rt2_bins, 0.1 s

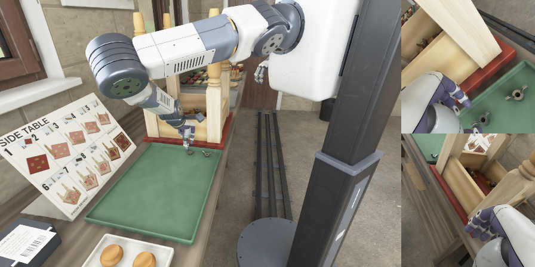R 477 -277 965, -12 7 -99, 17 98 5, 60, tips 15 9 124, 21 84 125, 4 85 126, -13 85 122, -28 87 109. L 350 294 819, 0 0 -100, -63 78 0, 17, tips 15 -24 124, 15 -69 125, 7 -43 74, -10 -40 66, -21 -39 59. Base. Camera -342 644 1284, 76 -45 -47, -52 -85 -3

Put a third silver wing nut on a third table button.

0 128 128 128 128 128 128 95 128 128 128 128 128 128 128 128 128 128 128 128 128 128 128 128 128 122 128 128 128 210 128 128 128 128 128 128 128 128 128 128 128 128 128 128 128 128 128 128
